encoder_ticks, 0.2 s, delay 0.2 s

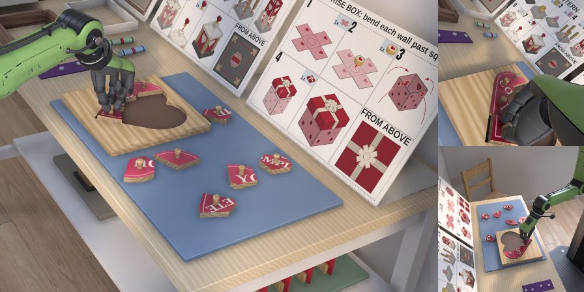R joints -10 -2 105 -58 -6, 430 -141 54, 0 -3 -100, 100 8 0, 4, tips 15 37 124, 24 56 126, 6 56 126, -10 40 61. Torso joints 831. Base. Camera -519 -1012 795, 71 45 -54, 58 -81 9
1939,2025,3238,1386,1981,4,15,37,124,24,56,126,6,56,126,-10,40,61,831,0,0,2048

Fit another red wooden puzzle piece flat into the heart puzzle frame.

1932,2017,3239,1392,1971,0,15,41,123,24,54,125,6,54,125,-10,40,61,831,0,0,2048
